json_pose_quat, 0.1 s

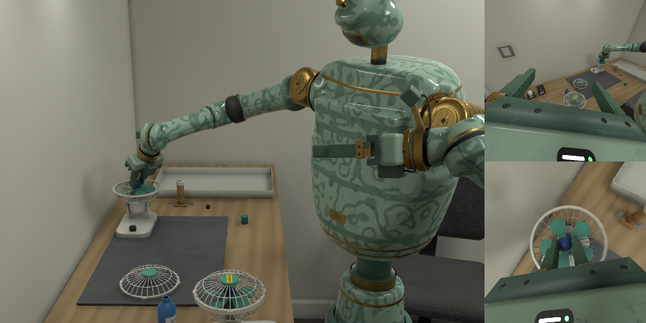R 421 -650 955, 11 -53 -84, -98 -20 0, 24. L 434 287 1307, 46 -87 -17, -88 -41 -24, 110. Camera 1042 944 1579, -51 -80 -31, -84 54 0
{"right": {"position": [0.421, -0.650, 0.955], "rotation": [0.175, 0.744, -0.607, 0.218], "gripper": 0.024}, "left": {"position": [0.434, 0.287, 1.307], "rotation": [0.263, 0.601, -0.474, 0.587], "gripper": 0.110}}

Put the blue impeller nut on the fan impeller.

{"right": {"position": [0.421, -0.651, 0.953], "rotation": [0.170, 0.761, -0.592, 0.202], "gripper": 0.000}, "left": {"position": [0.435, 0.286, 1.307], "rotation": [0.263, 0.602, -0.473, 0.587]}}
